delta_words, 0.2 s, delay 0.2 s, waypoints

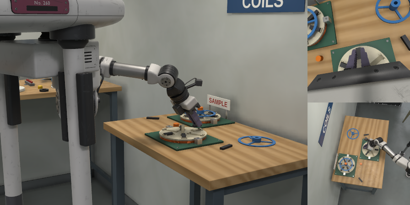R 162 385 1531, 50 82 27, 49 -1 -87, 13. Base. Camera 441, 0 20 98, 100 0 0

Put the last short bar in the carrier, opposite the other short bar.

R down 12 away 2 ccw 1 close 13 B500500500
